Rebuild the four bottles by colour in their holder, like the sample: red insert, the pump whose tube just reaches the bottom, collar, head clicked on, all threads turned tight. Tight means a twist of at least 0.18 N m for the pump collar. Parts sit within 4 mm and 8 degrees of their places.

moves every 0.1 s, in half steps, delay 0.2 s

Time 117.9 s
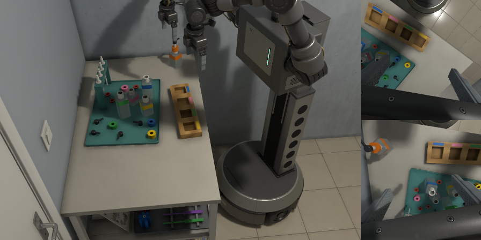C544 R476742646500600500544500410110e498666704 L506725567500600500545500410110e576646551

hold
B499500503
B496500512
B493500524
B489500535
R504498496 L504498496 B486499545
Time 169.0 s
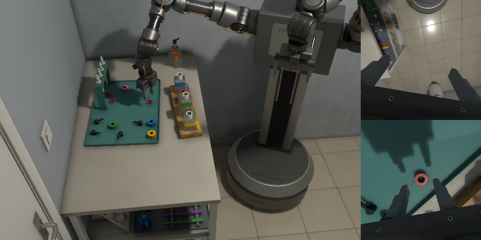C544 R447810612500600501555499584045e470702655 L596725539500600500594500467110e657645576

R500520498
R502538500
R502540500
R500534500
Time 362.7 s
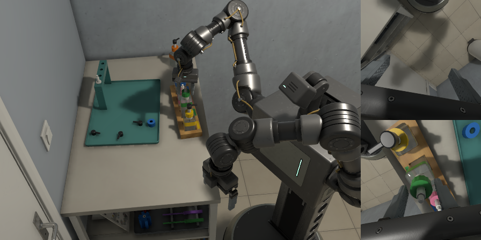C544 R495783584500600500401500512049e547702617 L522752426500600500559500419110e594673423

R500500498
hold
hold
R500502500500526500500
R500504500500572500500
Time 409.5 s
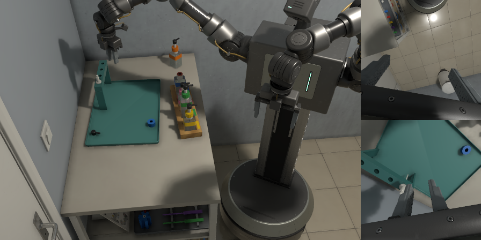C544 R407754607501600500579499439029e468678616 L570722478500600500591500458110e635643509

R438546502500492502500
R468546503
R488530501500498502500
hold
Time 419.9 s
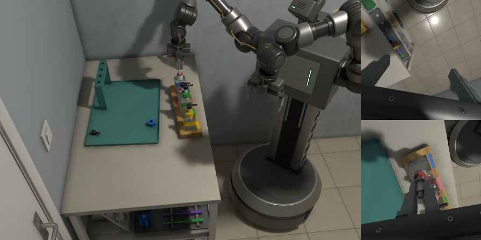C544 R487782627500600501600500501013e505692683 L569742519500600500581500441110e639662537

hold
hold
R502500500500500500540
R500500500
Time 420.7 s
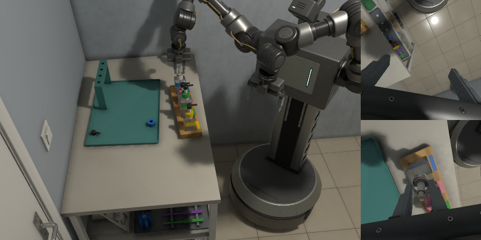C544 R487786627500600500600500501042e504694683 L569742519500600500581500441110e639662537

R500494500
R500468500
R498440498500498500500
R493428485500486500500
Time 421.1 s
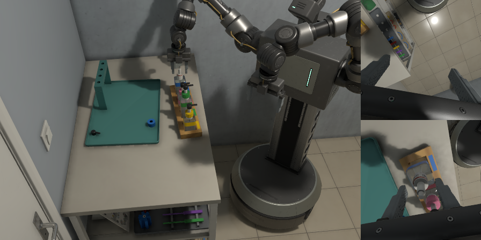C544 R487786627500600500600500501053e504693683 L569742519500600500581500441110e639662537

R483434470500472500500
R467478446500452500500
R451524423500432500500
R441554410500418500500
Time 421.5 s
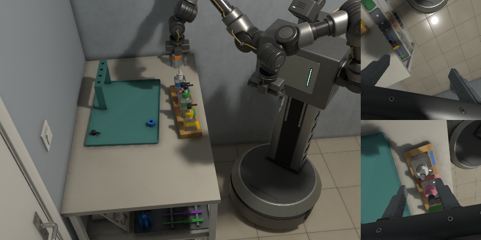C544 R485772624500600500599500511053e509685680 L569742519500600500581500441110e639662537

R437564405500414500500
R439566405500412500500
R441564406498412502500e450536393
R439564404498410502500e450554401
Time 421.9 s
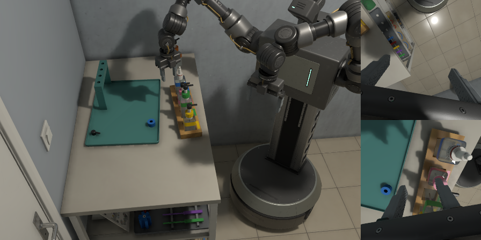C544 R472783604501600501572499570053e496687651 L569742519500600500581500441110e639662537

R439564405498412502500e453566405
R441564410498416500500e468560402
R448560420498426500500e479554407
R465556444498448502500e482552438
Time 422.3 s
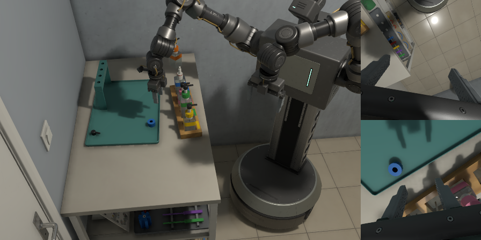C544 R459796583501600501513499599053e487699629 L569742519500600500581500441110e639662537

R485550472498474502500e485542470
R493530491498490502500e491524489
R496510500
hold
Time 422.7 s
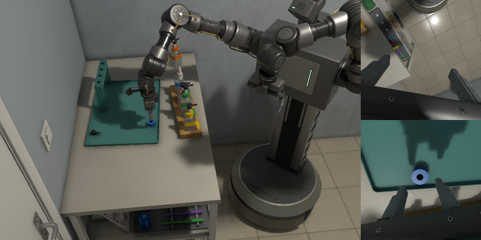C544 R453808573501600501480500598053e485708619 L569742519500600500581500441110e639663537

hold
R502524500
R502546500
R502554502
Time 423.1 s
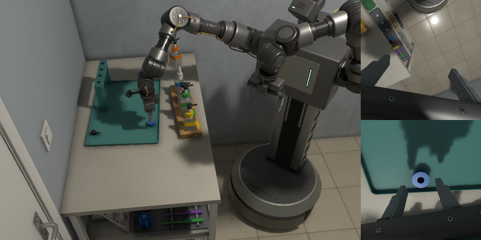C544 R452809572500600500480500598053e484709619 L569742519500600500581500441110e639663537

R500546500
R500526500
hold
hold
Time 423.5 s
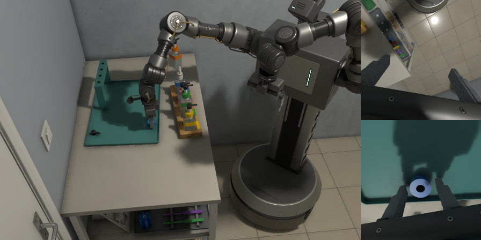C544 R452819573500600500480500598053e482714618 L569742519500600500581500441110e639663537

hold
R500500500500500500480
hold
hold
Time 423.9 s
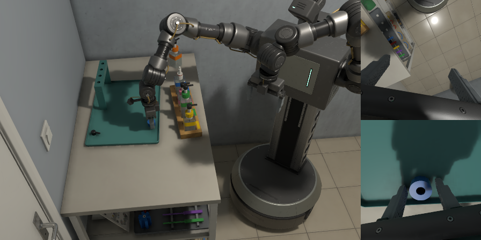C544 R453820573500600500480500598053e482714617 L569742519500600500581500441110e639663537

hold
hold
hold
R502494500
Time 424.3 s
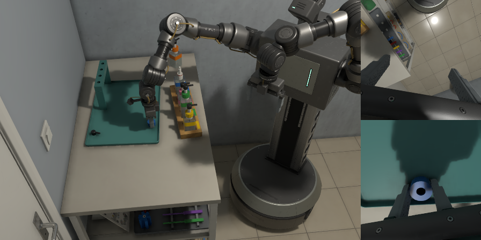C544 R452820573500600500480500598037e482714617 L569742519500600500581500441110e639663537

R504470504500496500500
R509442513500488500500
R524428539500464500500
R542426566502438500500
R552426582502422500500
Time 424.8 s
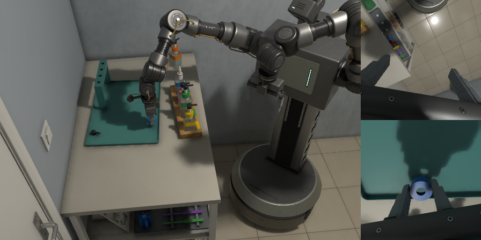C544 R454811575500600500473500596037e485706623 L569742519500600500581500441110e639663537

R556424588502416500500e534434598
R557424590502414498500e542440605
R557424590502414498500e550444601
R559422592502414498500e560446600
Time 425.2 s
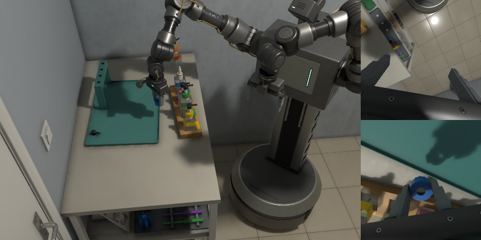C544 R465795592499600499424500565037e492691644 L569742519500600500581500441110e639663537

R559422592502414498500e566456603
R559424590502414498500e562478609
R556428588502416500500e564486601
R545448575502428500500e559488578
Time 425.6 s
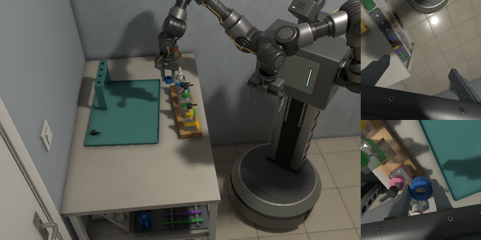C544 R476780610500600499401500514037e502684662 L569742519500600500581500441110e639662537

R535472556504446498500
R523508534502466498500
R509536513502486500500
R502530504502496500500
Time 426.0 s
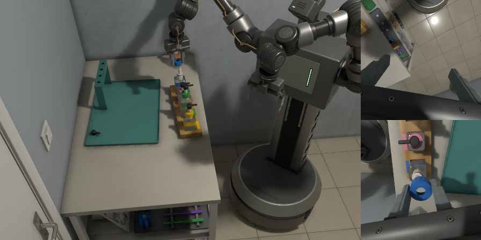C544 R486769627499600500409499459037e514682682 L569742519500600500581500441110e639662537

hold
R502500500
hold
R500502498
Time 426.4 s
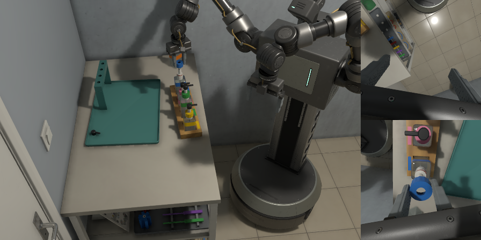C544 R487774628500600501410500456037e512684682 L569742519500600500581500441110e639662537

R500522498498500500500
R500542498
R500548500
R500544500
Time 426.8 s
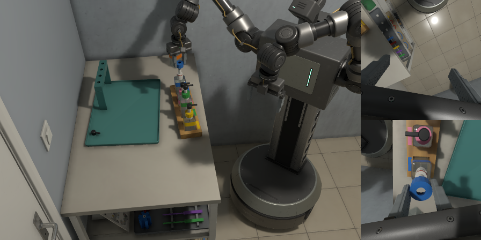C544 R487777627500600500410500456037e510687682 L569742519500600500581500441110e639662537

R502538500
R502532500500506500500
R500520500500546500500
R500508500498590500500
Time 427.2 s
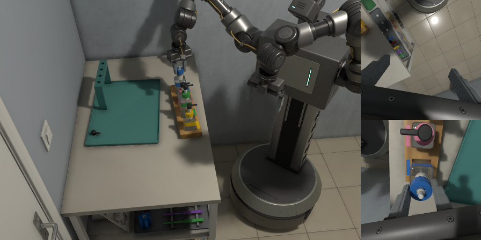C544 R487786627500600500410500456037e505691682 L569742519500600500581500441110e639662537

R500504500498608500500
R500500500500612500500
R500500500500612500500
R500500500500612500500
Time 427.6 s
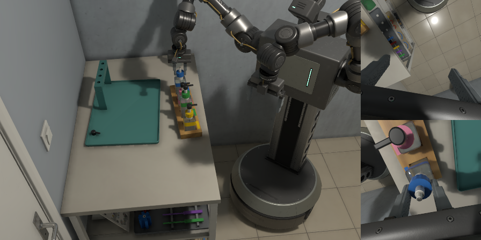C544 R487789628500600499402500520037e504693682 L569742519500600500581500441110e639662537

R500500500500612500500
R500500500500612500500e503492492
R500500500500612500500
R500500500500614500500
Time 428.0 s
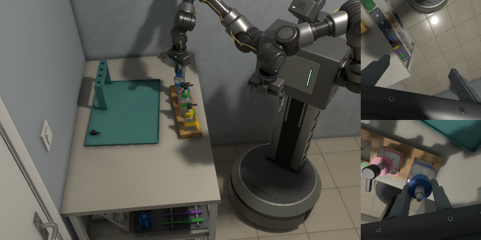C544 R487789627499600500441500581037e504693682 L569742519500600500581500441110e639662537

R500500502500614498500
R502500502500612498500
R502500502500612500500
R502500500500612500500
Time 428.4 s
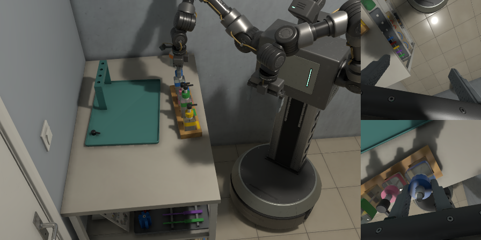C544 R487789628500600500532500595037e504692681 L569742519500600500581500441110e639663537

R502500500500612500500
R502500500500612498500e502494496
R502498500498612498500
R502498500498612498500
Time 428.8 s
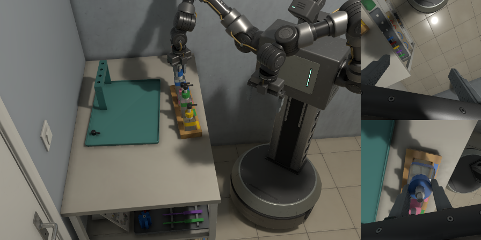C544 R487789628499600500592501539037e504691681 L569742519500600500581500441110e639663537

R504500500500614498500
R504500500500614498500
R502500500500612500500
R502500498498604500500
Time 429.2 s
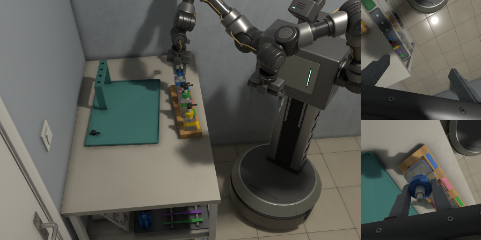C544 R487789628500600500590500456037e505691681 L569742519500600500581500441110e639663537

R502500498498566500500
R502500500498524498500
hold
hold
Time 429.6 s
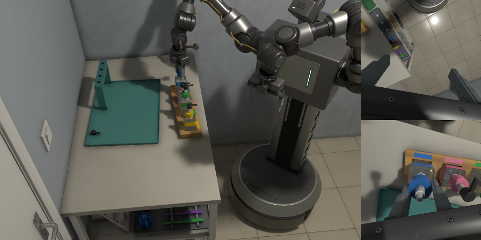C544 R487789628500600500549500413037e505691681 L569742519500600500581500441110e639663537

R500500498500500500512
hold
hold
hold
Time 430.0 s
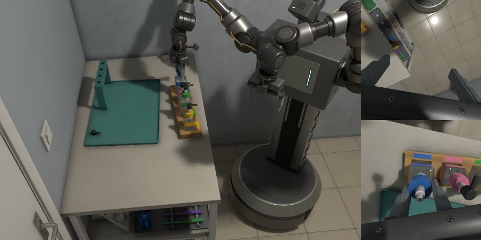C544 R487789628500600500549500413041e505691681 L569742519500600500581500441110e639663537

R500500500500492500500
R502498502500452500500e502494498
R502496502500412500500
R502496500500394500500
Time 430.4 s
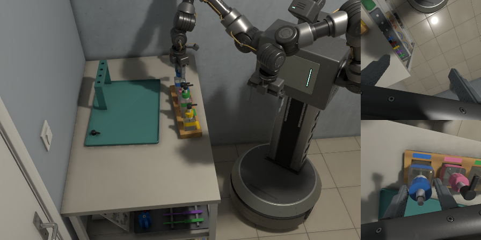C544 R487789628500600500551500414049e505691681 L569742519500600500581500441110e639663537

R502498500500388500500
R502498500500388500500
R502496502500388500500
R502498502500388502500
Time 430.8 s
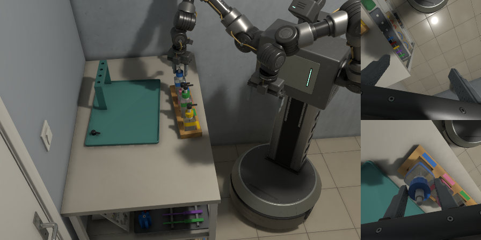C544 R488788628500600500598500481049e505691681 L569742519500600500581500441110e639662537

R502500500500390502500
R500500500502390500500e501496494
R500500500502388500500
R500500500502388500500
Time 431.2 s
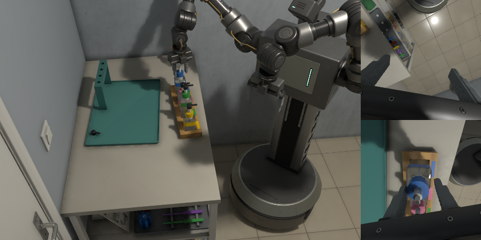C544 R488788628500600499586501551049e505692682 L569742519500600500581500441110e639662537

R500498500500388500500
R500498500500388500500
R500500500500390500500
R502500500500388500500
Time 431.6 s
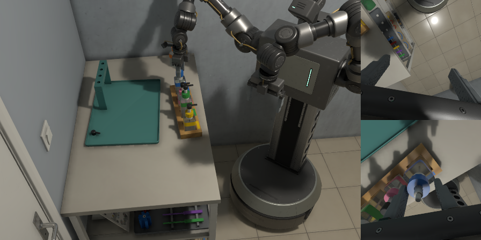C544 R488788628500600500508500600049e505692682 L569742519500600500581500441110e639662537

R500500498500388500500
R500500498500390500500
R500500500500390500500e502496498
R500500502500388500500
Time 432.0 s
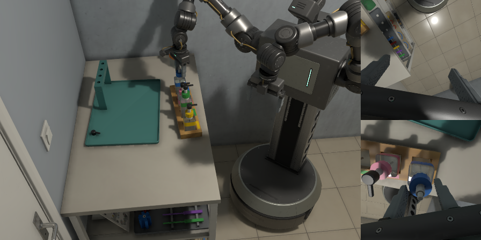C544 R488788628500600500439500579049e504693682 L569742519500600500581500441110e639662537

R502498500500388500500
R502498498500390500500
R500500500500388500500
R500500500500388500500
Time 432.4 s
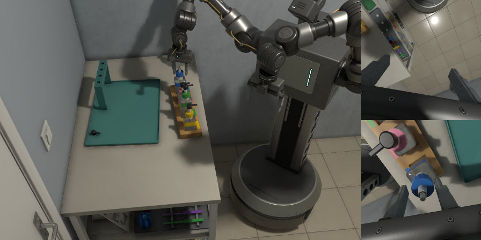C544 R488788628500600500400500497049e505693683 L569742519500600500581500441110e639662537

R500500500500398500500
R500500500500438500500
R500500500500476502500
hold
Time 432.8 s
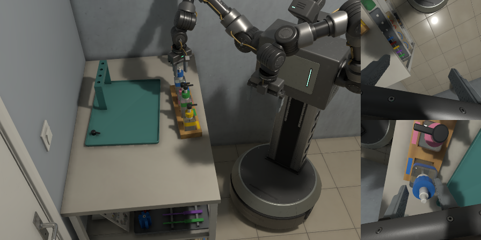C544 R488788628500600500430500428049e504694683 L569742519500600500581500441110e639662537

hold
R500500500500502500484
hold
hold
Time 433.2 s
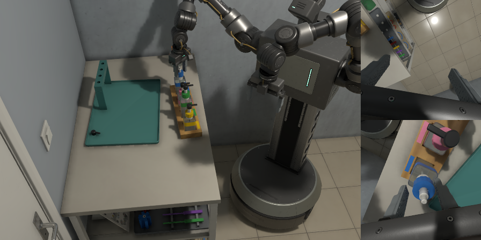C544 R488788628500600500434499425049e504694683 L569742519500600500581500441110e639662537

hold
R502500500500506500500
R502500500500546500500
R502502500500588498500
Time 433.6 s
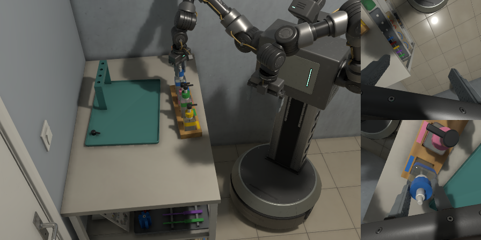C544 R488788628500600500433499426037e504693683 L569742519500600500581500441110e639662537

R502502502500608498500
R502502502500612498500
R504502502500612498500e503492494
R504502502500614498500
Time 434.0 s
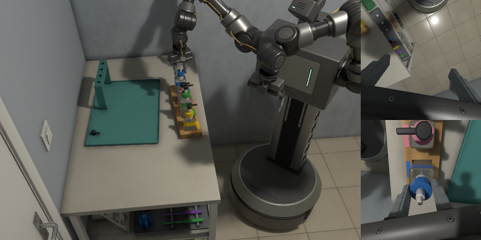C544 R488788628500600499402499481037e504693683 L569742519500600500581500441110e639662537

R506502503500614498500
R504504500500612498500
R504504500500610498500
R504504502500610498500
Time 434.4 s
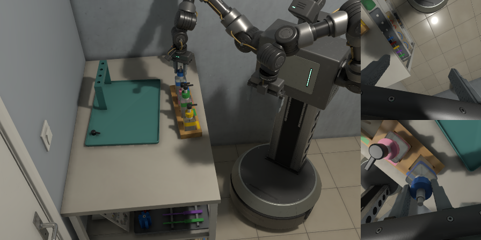C544 R488788628500600499415500553037e505692683 L569742519500600500581500441110e639662537

R502504502500610498500
R502504500502612500500
R502502500502612500500
R502502500502610498500
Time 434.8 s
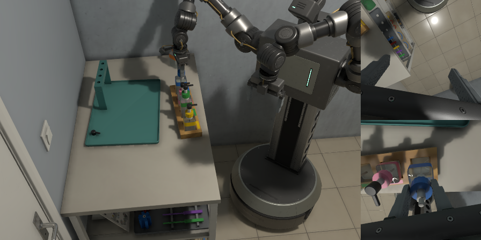C544 R488788628500600499493501600037e505692682 L569742519500600500581500441110e639662537

R502504500500612498500e501492490
R502504502502612498500
R502502502502612498500
R502502500500612498500
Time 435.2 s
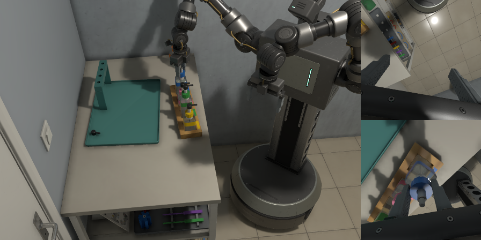C544 R488788627499600499569501572037e505691682 L569742519500600500581500441110e639662537

R502502500500612498500
R502502500500612496500
R502502500500612496500
R502502500500612498500
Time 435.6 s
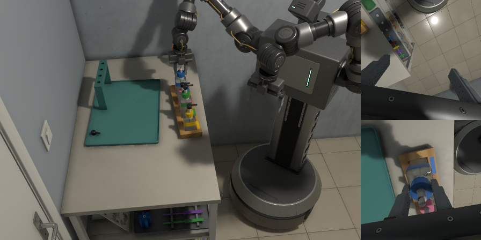C544 R488789627499600500600501496037e505690681 L569742519500600500581500441110e639662537

R502502500498612498500
R502502500498604498500
R502502500500564498500
R500500500500522500500
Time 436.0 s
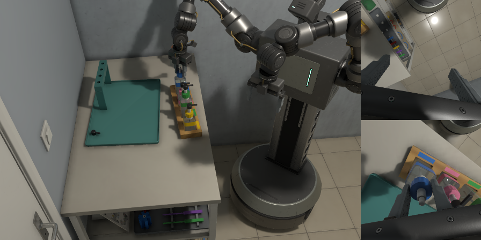C544 R488789627499600500571500430037e505690681 L569742519500600500581500441110e639662537

R500500500500504500500
hold
R500500500500500500512
hold
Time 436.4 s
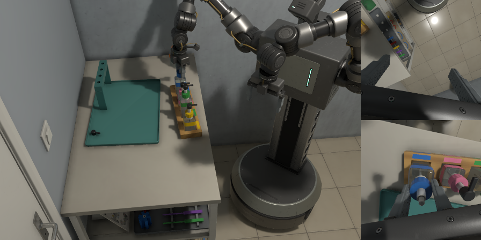C544 R488789628500600500548500413037e505690681 L569742519500600500581500441110e639662537

hold
hold
R500500500500492500500
R500500500500454500500
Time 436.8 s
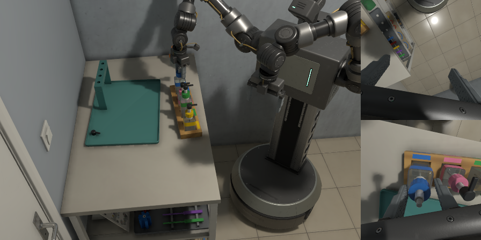C544 R488789628500600500548500413049e505690681 L569742519500600500581500441110e639662537

R498498500500412500500e502496496
R498498500500392500500
R498498500502388500500
R498498500500390500500
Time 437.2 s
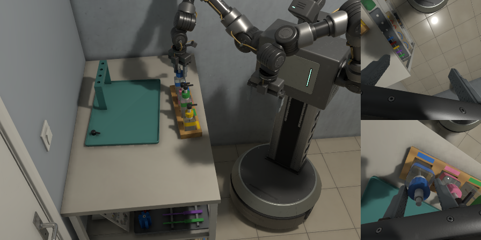C544 R488789628500600500582500442049e505690681 L569742519500600500581500441110e639662537

R498498500500388500500
R500500500500386500500
R500500500500388502500
R500500500500388502500
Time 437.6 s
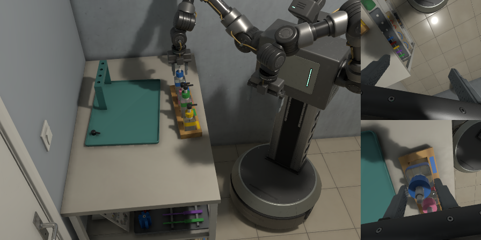C544 R487789628500600500594500533049e505691681 L569742519500600500581500441110e639662537

R500500500502388500500
R500500500502388500500e500496496
R500500500500388500500
R502498500500388500500
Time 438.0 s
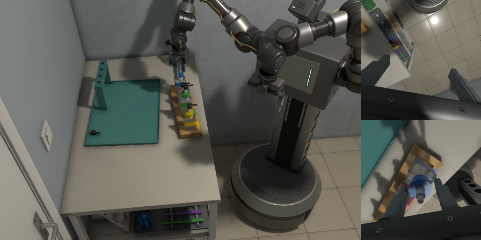C544 R487789628500600500539500592049e504691681 L569742519500600500581500441110e639662537

R502498500500390500500
R500500500500388500500
R500500500500388500500
R500500500500390500500
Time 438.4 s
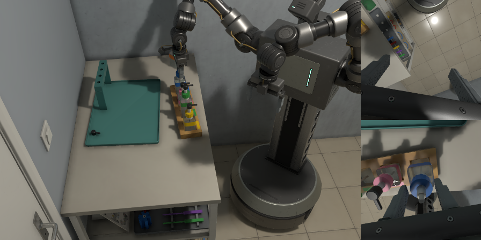C544 R487789628500600500456500590049e504692681 L569742519500600500581500441110e639662537

R500500498500388500500e500496496
R500500498500386500500
R500500500500388500500
R500500500500390500500
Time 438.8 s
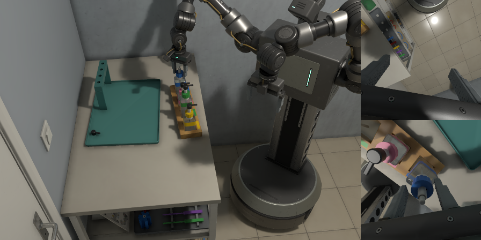C544 R487789627500600500404500527049e504692681 L569742519500600500581500441110e639662537

R500498500500388500500
R502500500500388500500
R502500500500396500500
R500500500500434500500
